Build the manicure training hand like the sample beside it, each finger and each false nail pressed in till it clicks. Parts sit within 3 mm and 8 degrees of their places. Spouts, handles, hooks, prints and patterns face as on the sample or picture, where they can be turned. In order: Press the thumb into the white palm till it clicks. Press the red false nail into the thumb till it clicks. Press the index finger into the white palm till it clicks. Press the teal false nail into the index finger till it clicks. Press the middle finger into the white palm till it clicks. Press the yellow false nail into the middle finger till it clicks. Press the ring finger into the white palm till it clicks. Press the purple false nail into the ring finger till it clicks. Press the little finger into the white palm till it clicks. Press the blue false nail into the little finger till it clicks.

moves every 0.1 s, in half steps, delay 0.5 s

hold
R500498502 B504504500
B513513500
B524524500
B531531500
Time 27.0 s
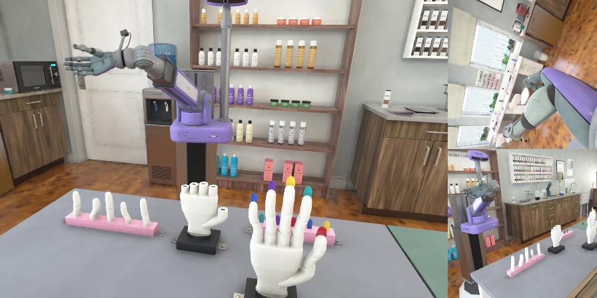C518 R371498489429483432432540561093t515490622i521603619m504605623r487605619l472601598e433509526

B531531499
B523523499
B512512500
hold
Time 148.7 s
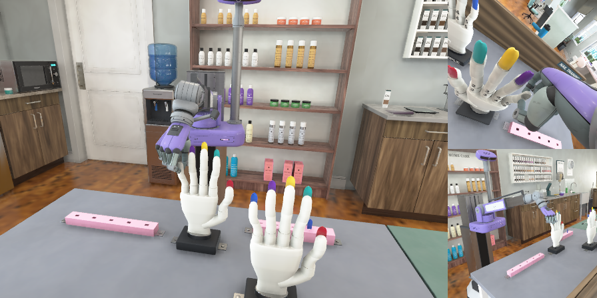C518 R471573417503600501469502405000t518535603i519560603m507533570r492529564l483531557e475528469

Rt501512493i502487492
hold
hold
R500498502500500500500t500506496i500493496r500500499l501500500
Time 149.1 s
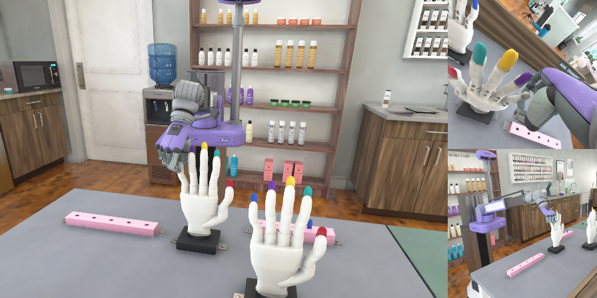C518 R471573417503600502469502405000t518534604i519560604m507533570r492529564l483531557e475527469

Rt499500500i499500500r501500500l501500500
Ri499501500r499500500l500500501
R500500502t500499500r499500500l500500501
Rt500498500i499500500l500500501
Ri499500500l501500500
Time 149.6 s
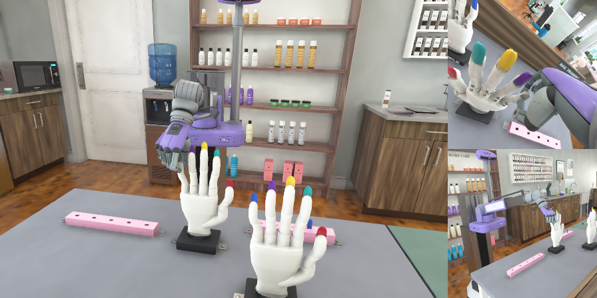C518 R471573417503600502469502405000t519534605i521559605m507533570r492529564l483531557e475527469

Rt500494500i499505500m500500501r500500501
R498496502t500493499i498508500m500501508r500500505l500501504
R498482502t500496499m499501511r500501509l500500506
R500460502i499502500m499502511l500501510
R502430502498500500500m499503508r499502508l500501507
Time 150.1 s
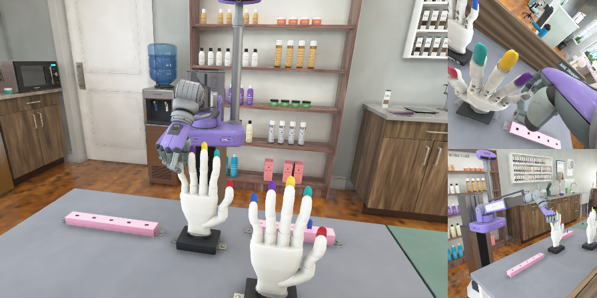C518 R471573417503600502469502405000t518533605i520562605m507533570r492529564l482531557e475527469

R510410503494500503500m500502506l500502507
R525402505492500503500i500499500m500501503l500501504
R543412508490498503500t500502500i500498500m500501502r500501502l500501503
R565434507488498503500t499505500i500495500
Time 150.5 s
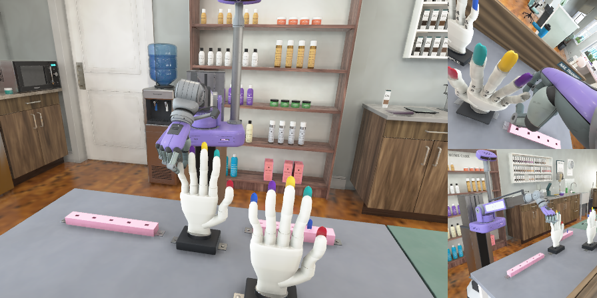C518 R471572417503600502469503405009t518527604i518569605m507533577r492529569l482531560e475526469

R583460509488498503500
R598488512488500503500t500503500i501496500
R608510513486498505500t500502500i500498499
R610528513484498506500t501500500
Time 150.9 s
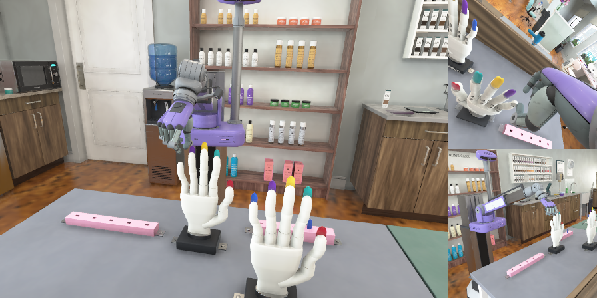C518 R475554418501600498469498405010t518527604i518568605m506536586r491531578l482532569e480510471

R604540511484498506500t500500499i500496498m500500499r500499498
R602550512484498504500t500499500i500499500m500500501r500500499
R600554512484498504500t500502499i500498499m500500501
R596560512484498504500t500501500i500501500
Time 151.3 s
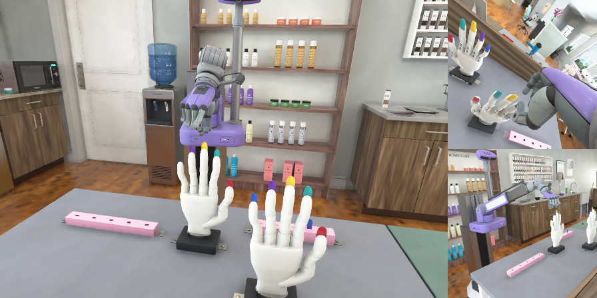C518 R493547419498599489470489405003t517532604i518563605m506536586r491532579l482533570e497509476

R594562510486498503500i500501500
R592566511486498503500
R587568509488498503500i500501501
R585570509490498503500
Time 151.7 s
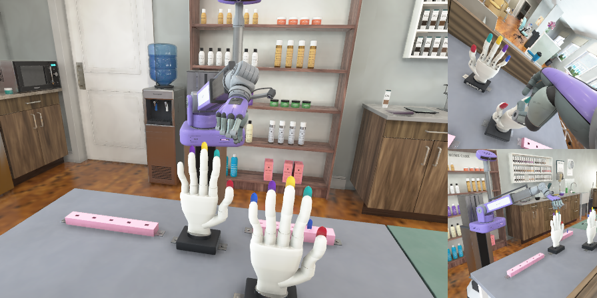C518 R514556420494598479472478407002t518532604i518561604m506536587r491532578l482533570e516521482

R585572509
R583574509496500500500
R579576510
R575578510
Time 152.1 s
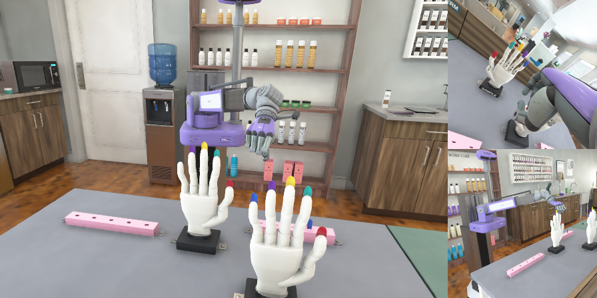C518 R531567422492595470473469409001t518533604i519562604m506536587r491532578l482533570e529532486

R571578509
R559574506
R545564505
R526546503
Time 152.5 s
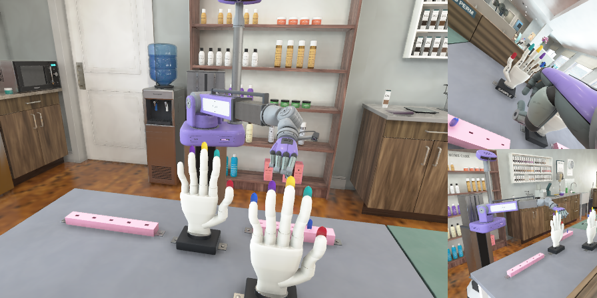C518 R551585423490593465474463410001t518533604i519563605m506536587r491532578l482533570e548550489

R510530503
R502512502
hold
hold
